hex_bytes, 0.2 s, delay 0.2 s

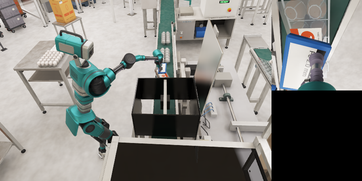R 115 1033 1380, 11 99 9, -93 13 -35, 0. Camera 1159, -7 67 74, 100 10 0

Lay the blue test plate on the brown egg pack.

7FC807800800800800FFF
